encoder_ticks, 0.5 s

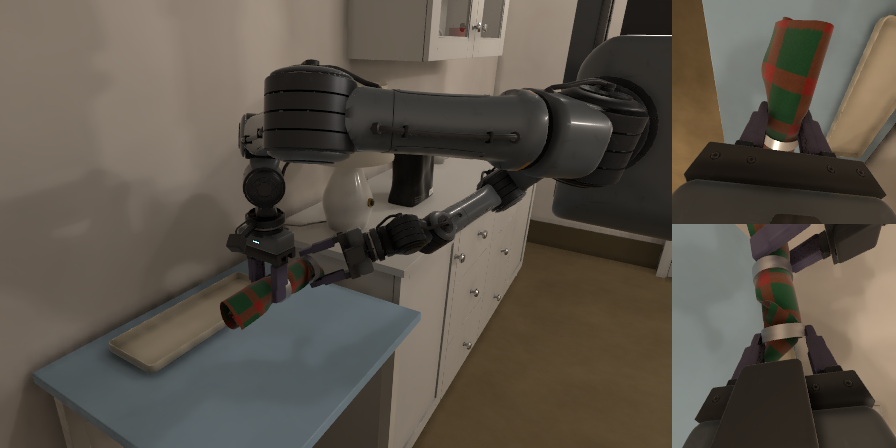R joints 45 8 -89 92 19 -40 -26, 501 220 164, 70 64 -32, 42 0 91, 58. L joints 100 52 -113 96 -74 5 45, 500 344 166, 0 0 -100, 100 3 0, 42. Torso joints 514. Base. Camera -55 884 603, 55 -75 -37, -80 -60 1
2563,2142,1040,3093,2259,1590,1751,58,3191,2643,757,3135,1205,2104,2554,42,514,0,0,2048

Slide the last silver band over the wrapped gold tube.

2565,2081,1042,3033,2245,1586,1749,53,3191,2643,758,3135,1205,2104,2555,37,514,0,0,2048
